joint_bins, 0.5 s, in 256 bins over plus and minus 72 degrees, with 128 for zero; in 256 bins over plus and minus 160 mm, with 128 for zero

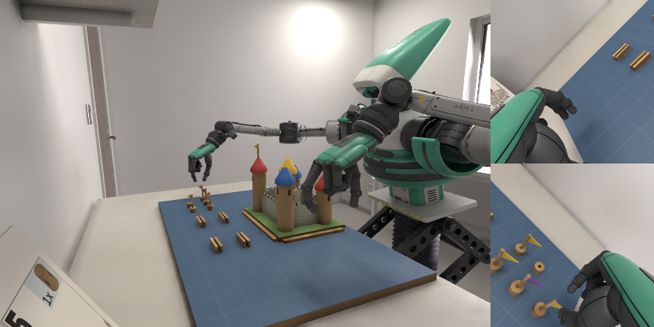R joints 95 47 -75 71 82 -56 1, 704 -254 104, 9 4 -100, 92 38 9, 12, tips 15 28 124, 15 65 126, 7 44 74, -10 40 66, -21 39 60. L joints 138 88 -108 122 80 -74 33, 482 341 171, 0 1 -100, -100 3 0, 70, tips 15 -4 124, 24 -89 125, 6 -90 126, -10 -40 66, -22 -39 60. Torso joints 187. Base. Camera 753 832 347, -20 -96 -18, -98 21 -3

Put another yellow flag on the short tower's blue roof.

126 128 127 128 127 130 128 9 129 132 128 129 122 127 128 128 128 128 128 128 128 128 128 128 128 128 128 128 128 128 189 128 128 128 128 128 128 128 128 128 128 128 128 128 128 128 128 128 128 128
